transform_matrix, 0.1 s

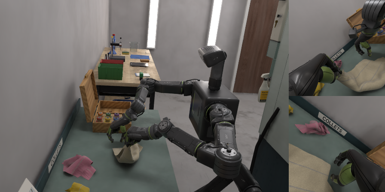R 524 17 53, 0 7 -100, 100 -1 0, 33, tips 15 23 125, 23 71 125, 6 71 125, -10 41 66, -22 39 59. L 458 209 145, 36 -22 -91, -86 30 -41, 0, tips 15 -43 124, 23 -46 124, 7 -49 126, -10 -43 56, -22 -42 51. Base. Camera 484 1286 792, -7 -93 -35, -100 5 7
right matrix: 0.011 1.000 0.002 0.524 0.997 -0.011 0.072 0.017 0.072 0.001 -0.997 0.053; gripper: 0.033; thumb: 0.015 0.023 0.125; index: 0.023 0.071 0.125; middle: 0.006 0.071 0.125; ring: -0.010 0.041 0.066; little: -0.022 0.039 0.059
left matrix: -0.362 -0.860 0.360 0.458 -0.929 0.299 -0.220 0.209 0.081 -0.414 -0.907 0.145; gripper: 0.000; thumb: 0.015 -0.043 0.124; index: 0.023 -0.046 0.124; middle: 0.007 -0.049 0.126; ring: -0.010 -0.043 0.056; little: -0.022 -0.042 0.051
base: 0.000 0.000 0.000

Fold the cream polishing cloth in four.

right matrix: 0.004 1.000 -0.020 0.521 0.999 -0.003 0.032 0.034 0.032 -0.020 -0.999 0.037; ring: -0.010 0.041 0.067; little: -0.021 0.039 0.059
left matrix: -0.362 -0.860 0.360 0.458 -0.928 0.299 -0.220 0.209 0.082 -0.414 -0.906 0.145; thumb: 0.020 -0.074 0.108; index: 0.018 -0.032 0.118; middle: 0.004 -0.032 0.115
